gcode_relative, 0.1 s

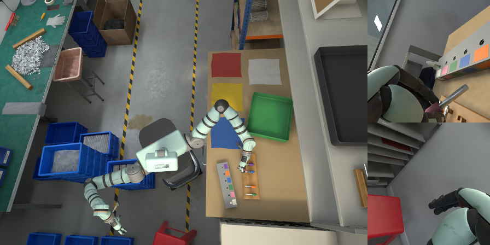R 378 -424 197, 0 0 -100, 100 0 0, 81, tips 13 -10 103, 18 89 104, 3 90 105. L 457 411 95, 46 -5 -88, -48 83 -30, 11, tips 12 -27 105, 17 -50 106, 3 -51 105. Base. Camera 565 115 1592, -38 7 -92, 47 87 -13

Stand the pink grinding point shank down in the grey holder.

T2 G91 G1 X4.4 Y-8.1 Z1.1 A1.0 B-2.8 C-2.0 S0.0
